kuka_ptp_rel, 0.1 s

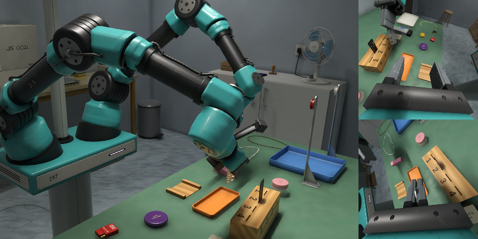R joints -11 56 64 32 62 110, 739 -6 179, -6 74 -67, 90 -25 -35, 1. L joints 6 36 100 62 59 49, 592 146 198, 14 -92 -35, -99 -15 0, 60. Camera 1127 -753 560, -58 76 -31, 79 61 2

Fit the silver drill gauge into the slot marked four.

R: PTP_REL {A1 -0.14, A2 1.14, A3 -2.61, A4 -2.87, A5 1.69, A6 -1.77}
R: GRIP(0.0)
